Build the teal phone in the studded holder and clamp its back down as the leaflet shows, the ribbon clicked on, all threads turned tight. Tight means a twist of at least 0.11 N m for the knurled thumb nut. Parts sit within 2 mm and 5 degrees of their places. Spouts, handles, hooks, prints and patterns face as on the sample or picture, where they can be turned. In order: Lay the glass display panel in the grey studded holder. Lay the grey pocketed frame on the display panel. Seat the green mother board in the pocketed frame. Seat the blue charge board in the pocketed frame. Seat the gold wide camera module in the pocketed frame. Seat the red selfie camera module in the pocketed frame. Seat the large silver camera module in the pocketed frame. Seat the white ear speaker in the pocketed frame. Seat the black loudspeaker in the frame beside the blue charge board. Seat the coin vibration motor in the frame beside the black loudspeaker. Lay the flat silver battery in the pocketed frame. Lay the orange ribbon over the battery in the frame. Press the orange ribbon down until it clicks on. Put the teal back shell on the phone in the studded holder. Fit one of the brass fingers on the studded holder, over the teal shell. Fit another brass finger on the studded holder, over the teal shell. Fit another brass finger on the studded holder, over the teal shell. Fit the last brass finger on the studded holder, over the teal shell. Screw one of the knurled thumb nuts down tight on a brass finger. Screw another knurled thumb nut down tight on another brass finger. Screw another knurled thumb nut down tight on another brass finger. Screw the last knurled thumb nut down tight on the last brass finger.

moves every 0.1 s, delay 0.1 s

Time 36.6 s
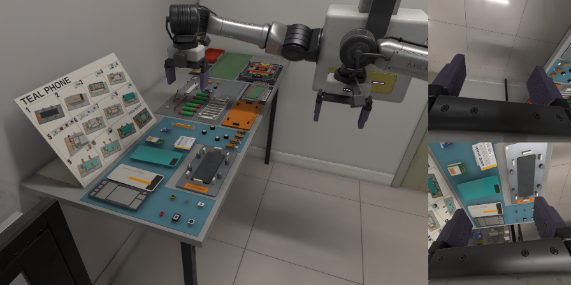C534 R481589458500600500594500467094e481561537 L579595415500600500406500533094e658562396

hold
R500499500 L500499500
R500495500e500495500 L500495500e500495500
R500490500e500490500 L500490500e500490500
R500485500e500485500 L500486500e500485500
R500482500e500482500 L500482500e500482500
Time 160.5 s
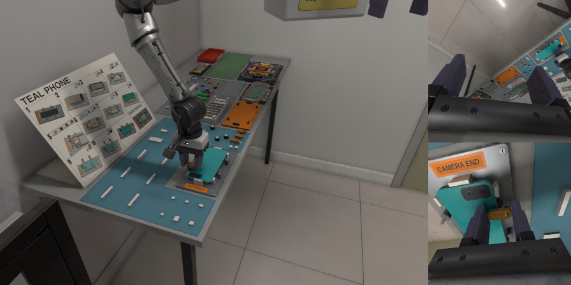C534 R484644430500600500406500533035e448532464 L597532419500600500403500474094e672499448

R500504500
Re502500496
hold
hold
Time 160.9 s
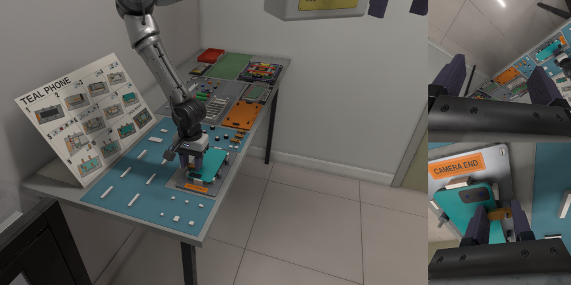C534 R484645430500600500406500533035e449532462 L597532419500600500403500474094e672499448

hold
R500500500500500499510
R500500500500500499507
R500500500500500500500
hold
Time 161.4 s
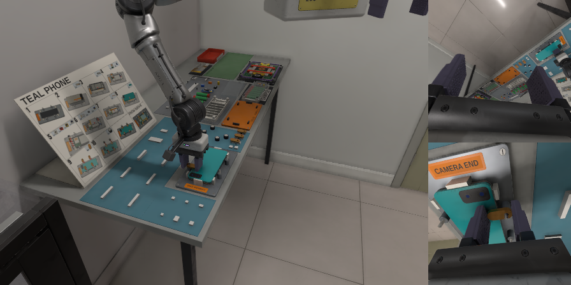C534 R484645430501600500406501533035e449532462 L597532419500600500403500474094e672499448

hold
hold
R500497500
R500492500
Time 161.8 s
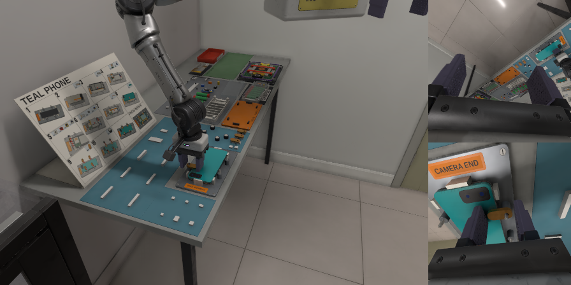C534 R484644430500600500406500533042e449531463 L597532419500600500403500474094e672499448

R502487503500500501500
R507485509500500501503
R516489520
R525496531
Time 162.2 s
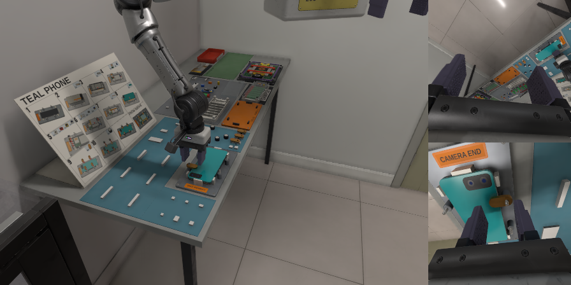C534 R487639435499600500406500533042e447529466 L597532419500600500403500474094e672499448

R531500538
R533501539500500499503
R532500539
R532500540
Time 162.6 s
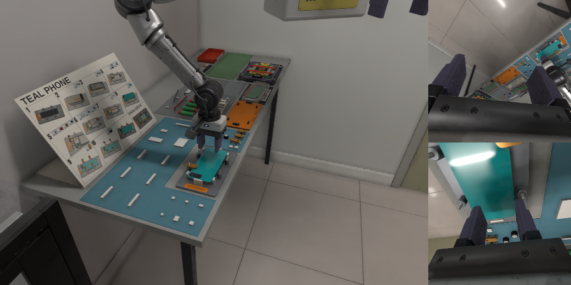C534 R500639452500600499406500533045e447532466 L597532419500600500403500474094e672499448

R533500540
R533500539
R532501539501500500500e513524488
R532503539e516528487
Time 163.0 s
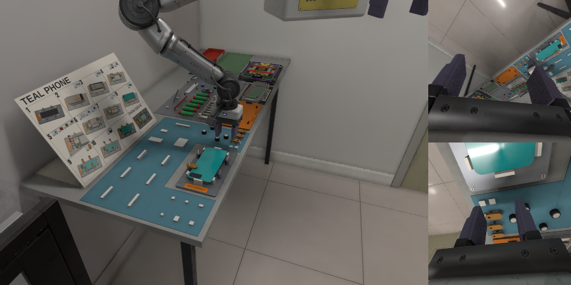C534 R514639470500600500406500533045e451541463 L597532419500600500403500474094e672500448

R528508533e517530489
R520515524
R511518514
R504514506
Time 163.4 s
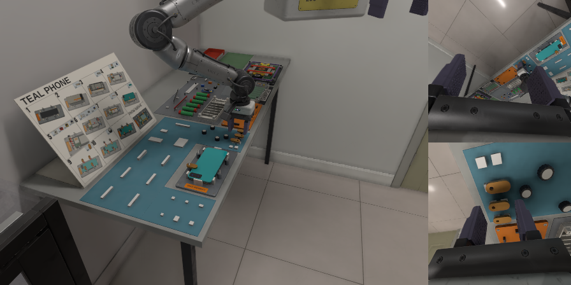C534 R523644481500600500406500533045e458553459 L597532419500600500403500474094e672499448

R500508501
hold
hold
hold
R500502500
